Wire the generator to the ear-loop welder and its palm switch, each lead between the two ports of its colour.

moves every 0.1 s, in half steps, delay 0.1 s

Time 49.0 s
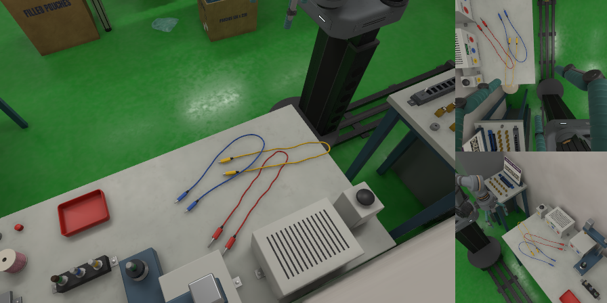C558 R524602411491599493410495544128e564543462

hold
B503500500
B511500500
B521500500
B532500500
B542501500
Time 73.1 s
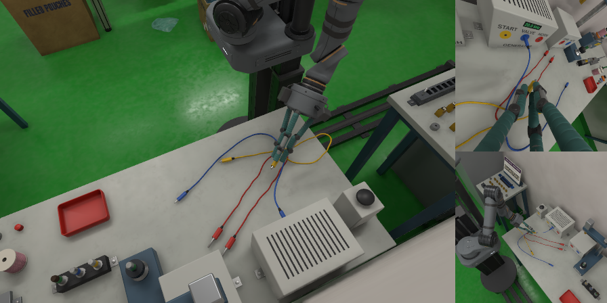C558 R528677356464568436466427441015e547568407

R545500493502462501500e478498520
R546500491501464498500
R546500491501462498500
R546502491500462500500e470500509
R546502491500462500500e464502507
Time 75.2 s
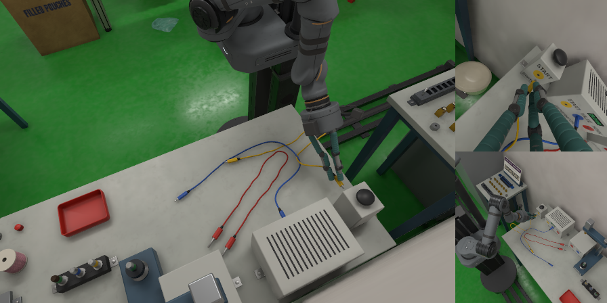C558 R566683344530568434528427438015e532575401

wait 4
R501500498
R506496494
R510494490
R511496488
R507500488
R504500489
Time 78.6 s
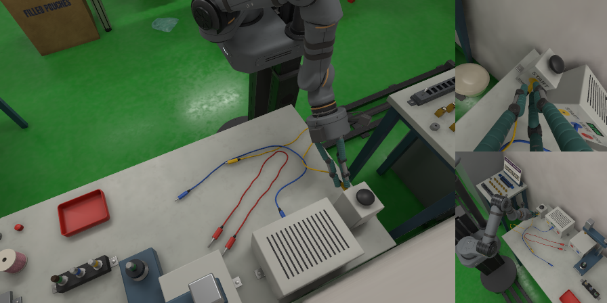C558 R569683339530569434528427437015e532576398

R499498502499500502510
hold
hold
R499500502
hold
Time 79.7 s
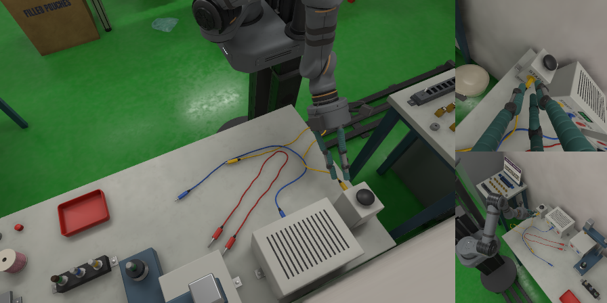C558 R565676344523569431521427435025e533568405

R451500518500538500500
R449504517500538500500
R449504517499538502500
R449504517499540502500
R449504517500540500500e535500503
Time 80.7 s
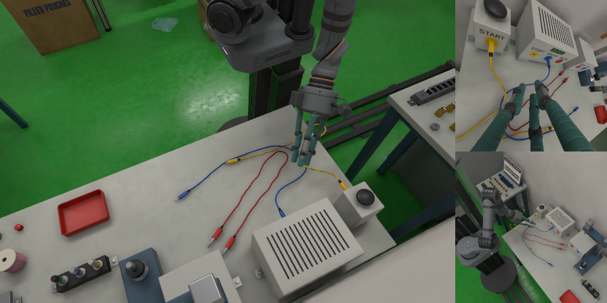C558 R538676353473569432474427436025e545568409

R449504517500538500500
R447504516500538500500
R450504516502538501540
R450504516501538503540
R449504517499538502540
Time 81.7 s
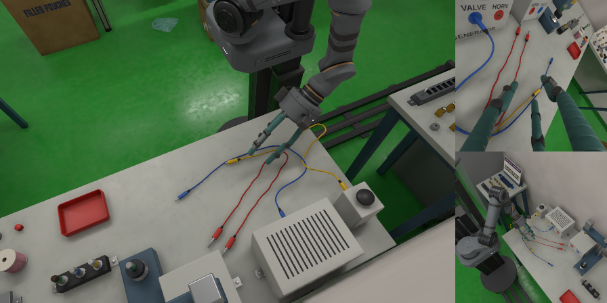C558 R510678362436569467439428468065e544571396

R464502512500526500500
R478502506500516500500
R489500503
hold
hold
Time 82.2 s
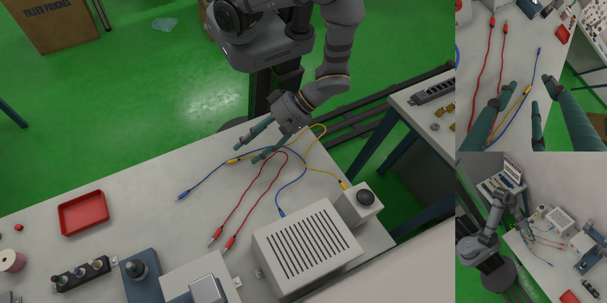C558 R503679364431569478434428479065e541571393

hold
hold
hold
R503500499
hold
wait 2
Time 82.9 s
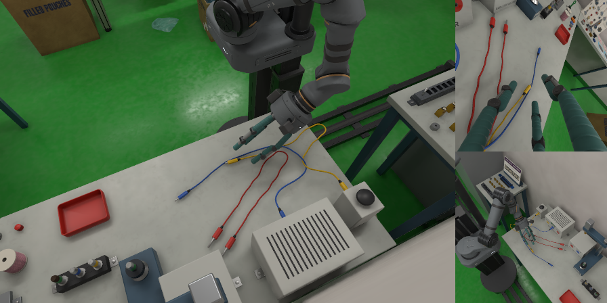C558 R504679364431569477434428479065e541571393

R510520510500502500460
R522542519
R524556518
R517560514500498500500
R507554508
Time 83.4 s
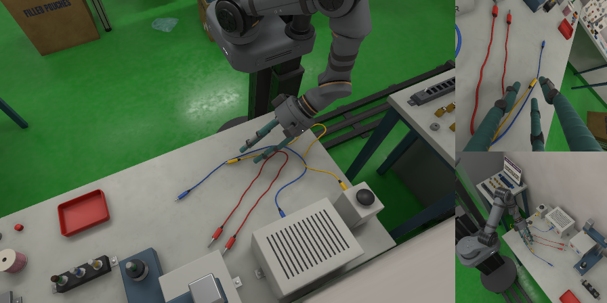C558 R508690368431569478435427479041e550581391

R501544503
R498532499
R499520502
R498508508
R496500516
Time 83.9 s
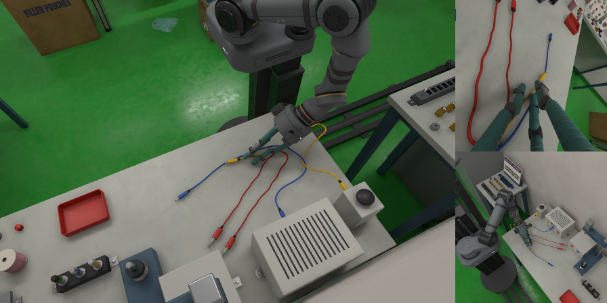C558 R508697369431569477435427479025e552588390

R491500520
R489500519
R483500509
R474498497
R467498486
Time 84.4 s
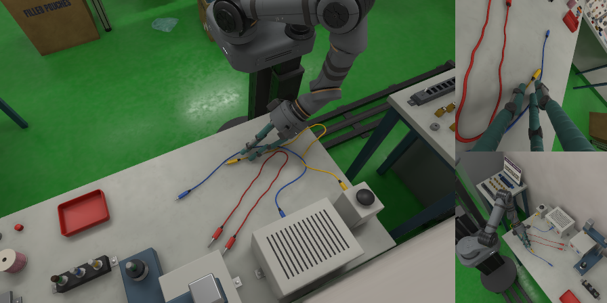C558 R504697372431569477434428479025e551587391

R467500482
R469500482
R472500484
R483502490
R495506497
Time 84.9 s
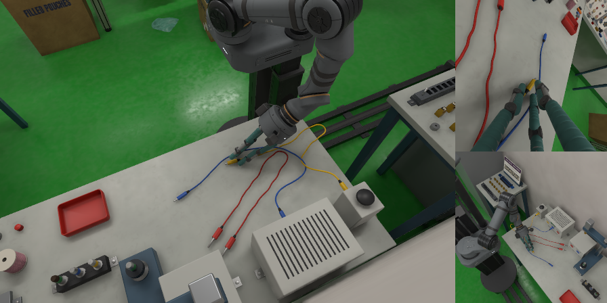C558 R496697368431569478434428479025e544587387

hold
hold
R503506499500500500475
R504508500
hold
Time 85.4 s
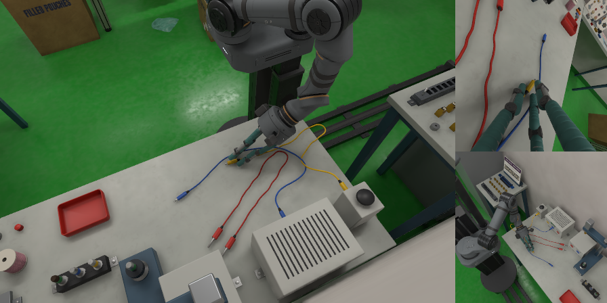C558 R497697367431568477435427479020e544588387

R500506500
hold
hold
hold
hold
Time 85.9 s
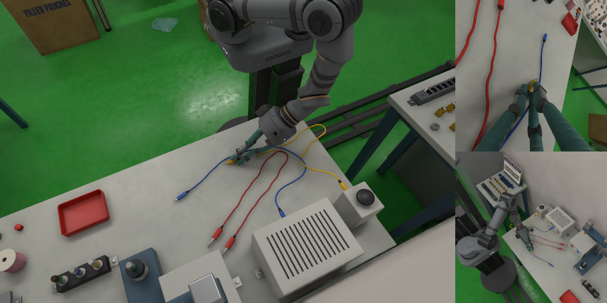C558 R497698367431568477435427479015e545588387

hold
hold
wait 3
R500480500501492498500
R503456502501482498500
R513446498500472500500
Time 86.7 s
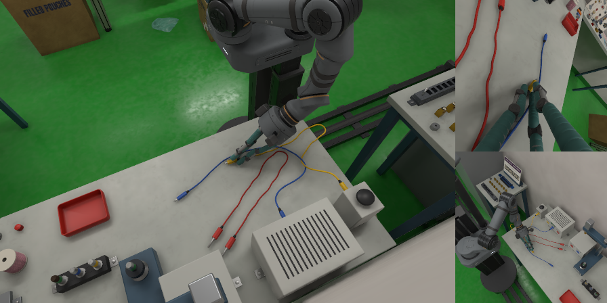C558 R497695367433569475435428476015e543583390

R525450491499466502500
R533454482499464502500
R535456478501464503500
R535462478501464503500e486468538
R537470479500464500500e477474537
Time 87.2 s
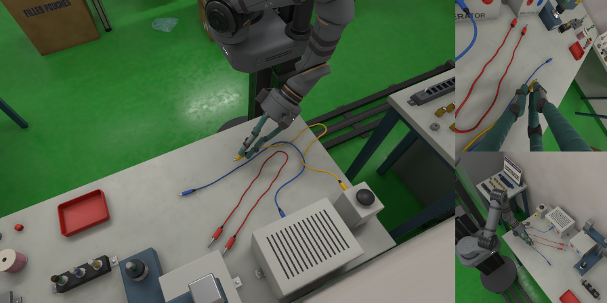C558 R504682364444569455447428456015e541571401

R532478479500464500500e467482534
R528486479500464500500e463490530
R528492479498462499500e463494525
R528496479499462497500e462496520
R528498479501464498500
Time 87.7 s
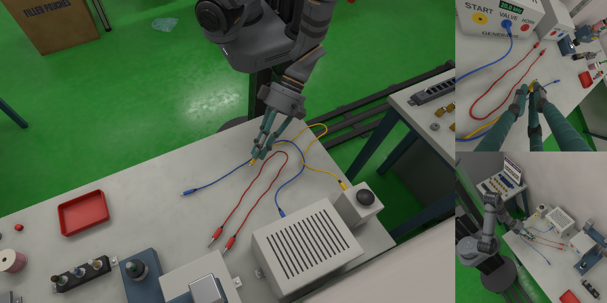C558 R513677358463569438465427441015e532568409

R527498476500464500500
R528500474500462500500
R527502476500462500500
R525500475500464500500
R526500473501464498500
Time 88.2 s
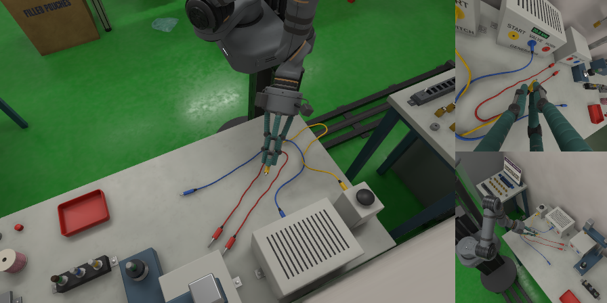C558 R521677352485569429487427433015e523568409

R525502471501462498500
R524502470501462498500
R523502471501462498500
R522506473500462500500
R527512467500464500500
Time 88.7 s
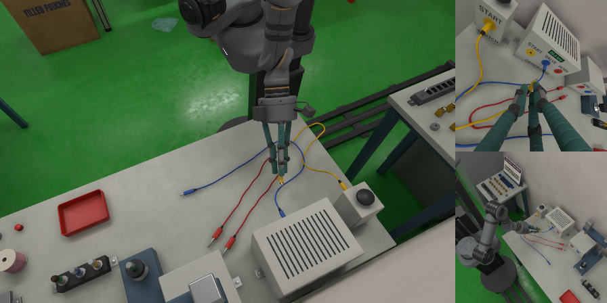C558 R527678345511569428511428432015e511569404

R534518459501466498500
R532520458501470498500
R528518463498476499500
R518514471500486500500
R511508476
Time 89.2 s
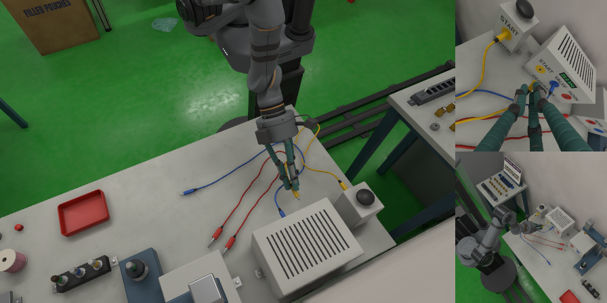C558 R535682335529569434528427437015e506574395

R507502483
R505502491
hold
hold
hold
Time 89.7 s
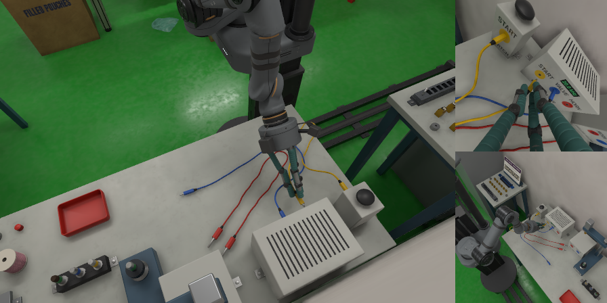C558 R537683332530569434529428437015e506575393

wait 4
R505496491498500499500
R510496483
R510498483
R507498483
R506500485
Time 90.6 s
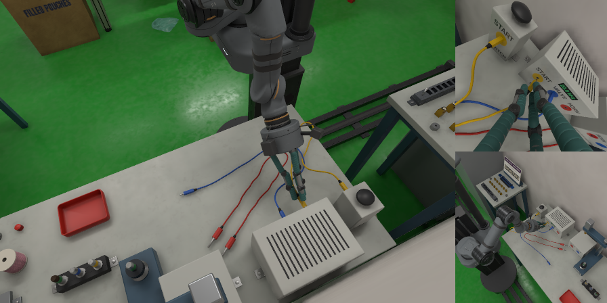C558 R539683329530569434529427438015e506576392

R506500485
hold
hold
hold
hold
R507498483
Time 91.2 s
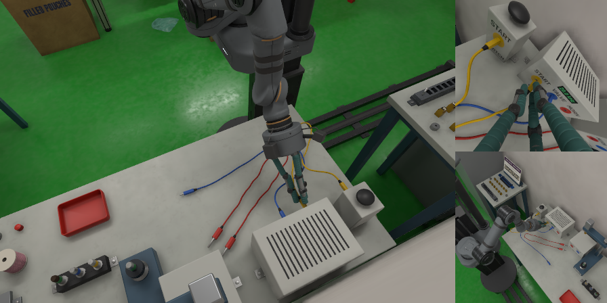C558 R539683328530569434529428437015e507576392

R511496476
R514494471
R514494467
R512496470
R513494473
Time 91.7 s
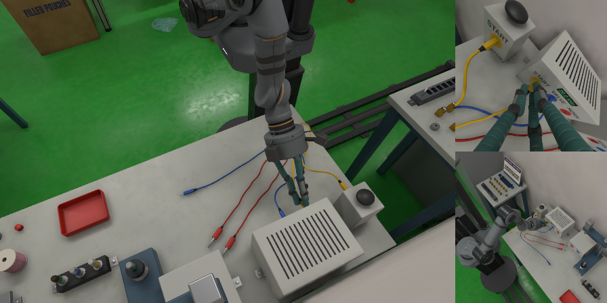C558 R540683326529571436530430435015e507576390

hold
hold
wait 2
R511494481
R507496488
R503496495
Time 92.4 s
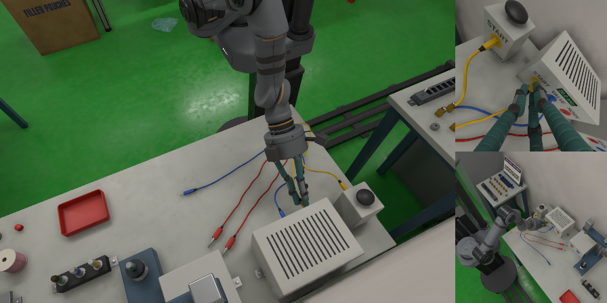C558 R540683326529570435529429436015e507576391

R501496503
hold
hold
hold
R501498503500498500510
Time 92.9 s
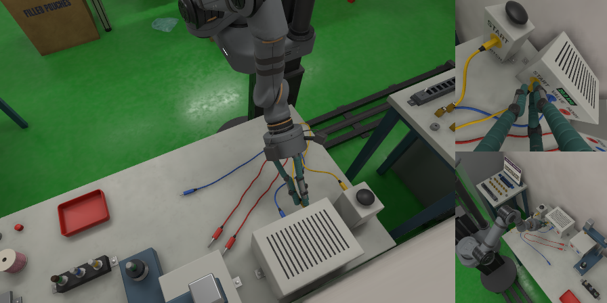C558 R540683326530569434529428437015e507576391

hold
hold
hold
hold
hold
R493480512500504500500
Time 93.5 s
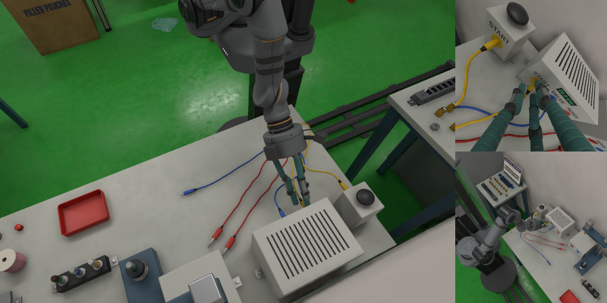C558 R540683327530569434529427438025e506576391

R487462520498508499500
R477462517498514499500
R466474504500522500500
R458490486500530500500
R452500475499534502500
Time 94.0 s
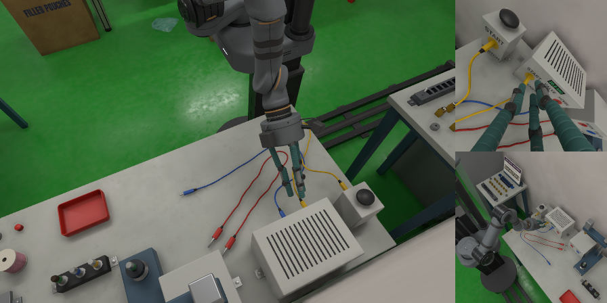C558 R534675329522568430520427435025e506569397

R449504472499536502500
R449506472499536502500
R448506471497536501500
R448506471497536501540
R447504473497536501540
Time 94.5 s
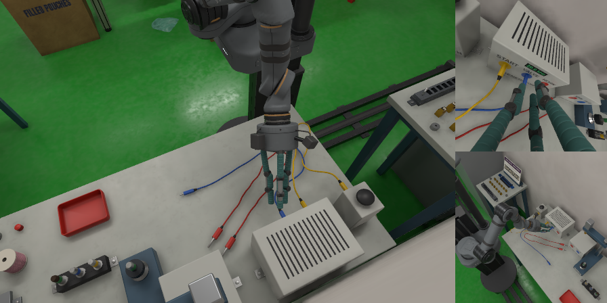C558 R520676321498568426498426432025e509571392

R448504474499538502540
R449506472499536502500
R450506470497536501500
R448506471497536501500
R450504474500536500500
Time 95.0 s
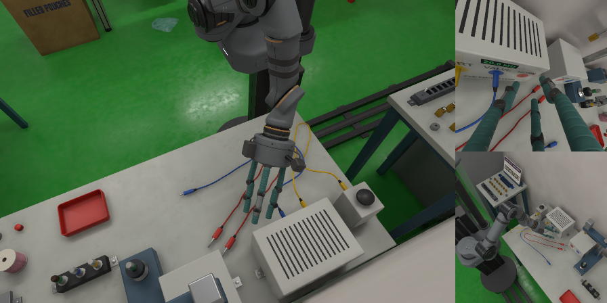C558 R506678314473567430476426438062e513575385

R457504478500530500500
R467504482497524501500
R479502488497516501500
R491500495
R497498498
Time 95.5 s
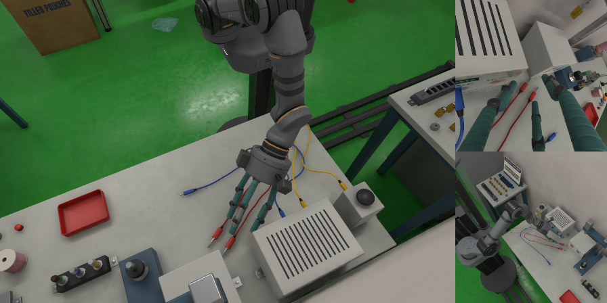C558 R497679309459566438463425445066e514578380

hold
hold
hold
R492522493500500500463
R483544486
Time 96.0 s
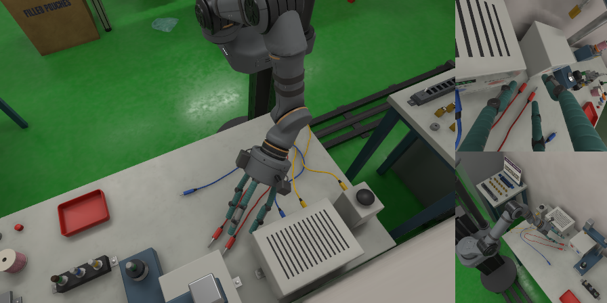C558 R496680308459566437463425445065e514579379

R477558483500498500500
R483560486
R491554491
R497544496
R498532499
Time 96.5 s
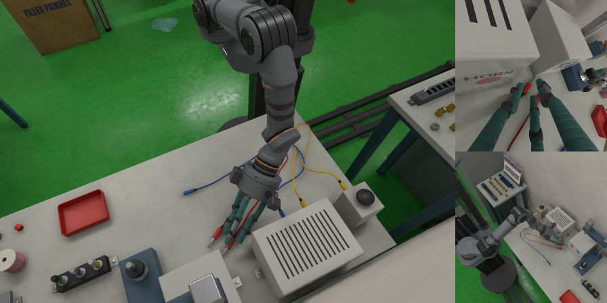C558 R493695305459566437464425445029e512592373

R500520500
R500510500
hold
hold
R502506501503500499471
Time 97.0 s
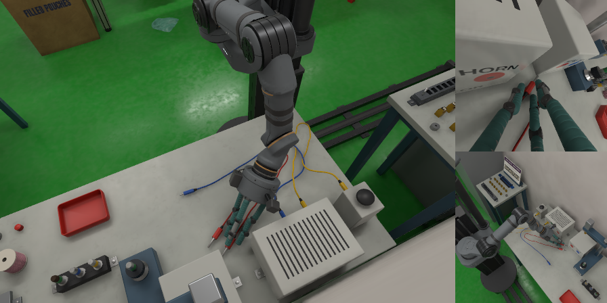C558 R492697305459566437464425445029e512594373

R503508504
hold
R501506503
R497504501
hold
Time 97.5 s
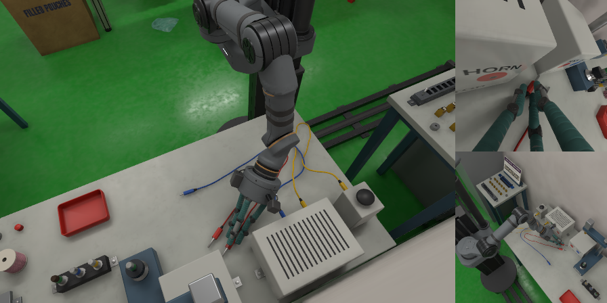C558 R493697305459566437464425444019e513594373

hold
hold
hold
hold
hold
R490484517500496500500
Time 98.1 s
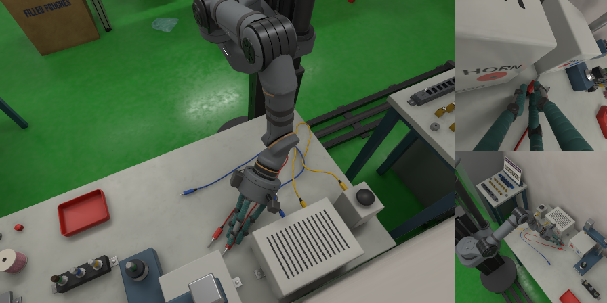C558 R493697305459566437464425444018e513594373

R486466533500490500500
R491458541500480500500
R499464543500472500500
R509472542500464500500
R513476539502462501500
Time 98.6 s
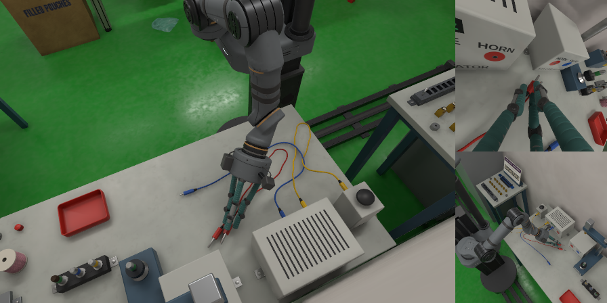C558 R492689315473566430477425439018e504583382

R515478536503462499500
R517480530501462498500
R519486524501460498500
R521488521500460500500
R521490516500460500500
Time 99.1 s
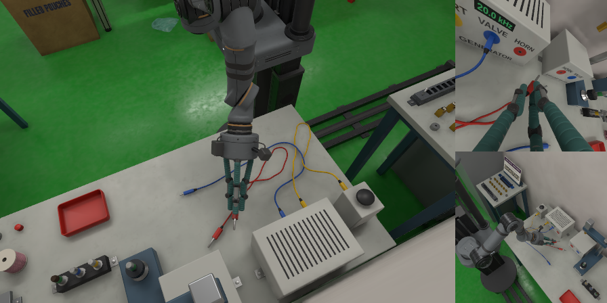C558 R496684323499566425500425434018e492577391

R520492513501460498500
R521496512501460498500
R520496509500460500500
R522498501500464500500
R524500493501470498500
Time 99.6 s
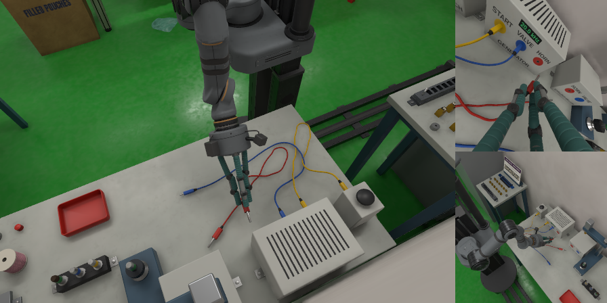C558 R502682326525566429523425438018e480576392

R520504484501482498500
R516504479500492500500
R509504484
R502502492
hold
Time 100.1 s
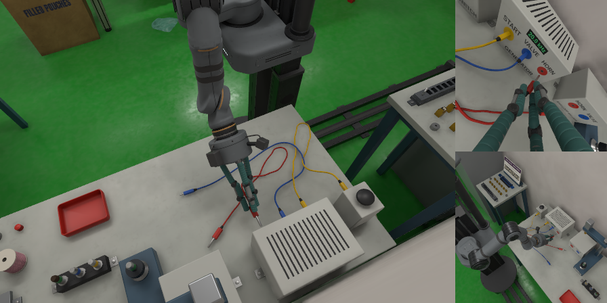C558 R506683322531566432528425439018e479578390

hold
hold
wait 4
R508498490
R512496482
R511498481
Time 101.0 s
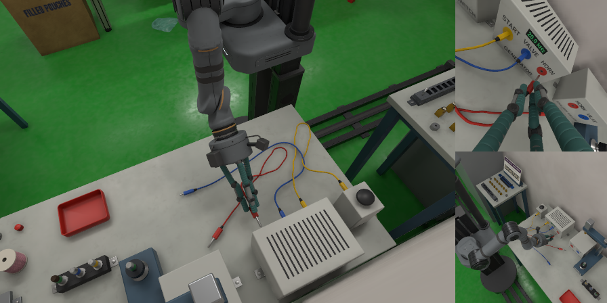C558 R506683321531566432527425440018e480578389

R507498483
R506498485
R505500487
R505500491
hold
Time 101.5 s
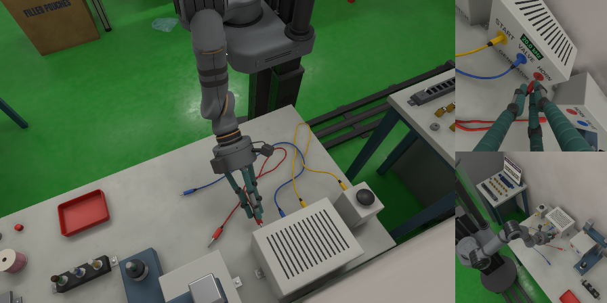C558 R508683317531566432527425439018e481578388

hold
hold
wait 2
R506500490
R510498478
R514496471
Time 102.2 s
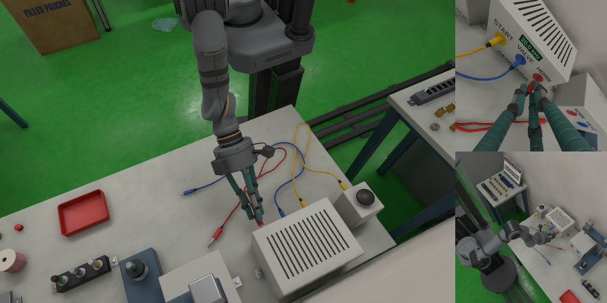C558 R509683316531567432527426439018e481579387

R518496464
R519496462
R522494457494498499500
R521496459
hold
